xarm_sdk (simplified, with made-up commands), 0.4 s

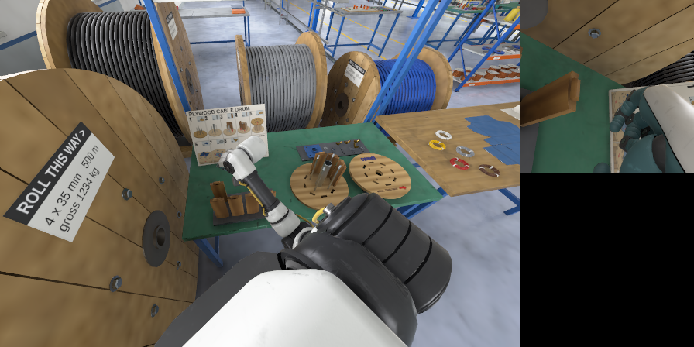R 468 -268 989, 15 -24 -96, 86 52 0, 22, tips 16 21 107, 17 72 108, 6 44 74, -10 41 66, -21 39 59. Base. Head -41 51. Camera 48 -53 1546, 47 -41 -78, -66 -76 0
arm.set_servo_cartesian([467.6, -267.9, 988.9, 179.7, 16.3, 121.0])
arm.set_gripper_position(191)
arm.move_thumb(16.4, 21.5, 106.7)
arm.move_index(16.7, 72.4, 108.2)
arm.move_middle(6.3, 43.7, 74.1)
arm.move_ring(-9.8, 40.7, 65.7)
arm.move_little(-21.0, 39.3, 59.3)
base.move(0.0, 0.0, 0.0)
head.move(-40.9, 51.0)

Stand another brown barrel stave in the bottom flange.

arm.set_servo_cartesian([492.3, -203.9, 976.8, 179.9, 19.5, 145.5])
arm.set_gripper_position(192)
arm.move_thumb(16.2, 21.4, 106.7)
arm.move_index(16.7, 72.5, 108.2)
arm.move_middle(6.3, 43.7, 74.2)
arm.move_ring(-9.8, 40.7, 65.4)
arm.move_little(-20.7, 39.3, 59.4)
base.move(0.0, 0.1, 0.0)
